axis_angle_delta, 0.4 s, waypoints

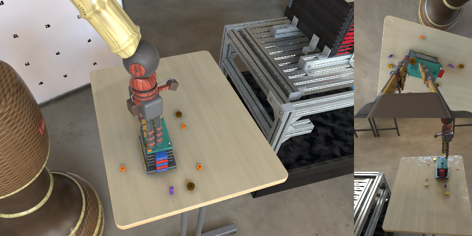R 546 -174 866, 1 1 -100, -38 92 0, 36. Camera 512 -713 1538, 14 66 -74, 98 -20 1

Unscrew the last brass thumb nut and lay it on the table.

position: -0.5 -0.6 -0.1; rotation: -0.14 0.07 -0.99 3.0
